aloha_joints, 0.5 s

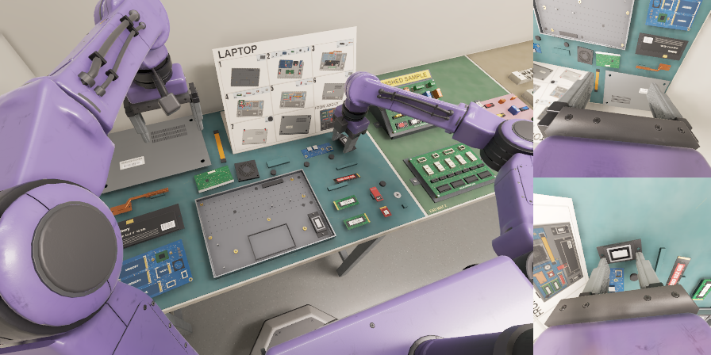R joints 88 44 85 81 -59 -101 -32, 582 -251 30, 0 -1 -100, -98 -19 0, 47. L joints 153 13 20 78 9 -96 46, 547 215 288, 0 0 -100, 0 100 0, 94. Torso joints 720. Base. Camera 123 174 712, 50 -19 -84, -33 -95 2
[2.678, 0.219, 0.345, 1.364, 0.163, -1.680, 0.795, 1.00, 1.543, 0.769, 1.486, 1.417, -1.033, -1.769, -0.567, 0.50, 0.720, 0.000, 0.000, 0.000]

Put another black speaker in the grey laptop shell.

[2.679, 0.220, 0.344, 1.366, 0.162, -1.679, 0.794, 1.00, 1.569, 0.752, 1.535, 1.527, -0.981, -1.862, -0.675, 0.44, 0.720, 0.000, 0.000, 0.000]
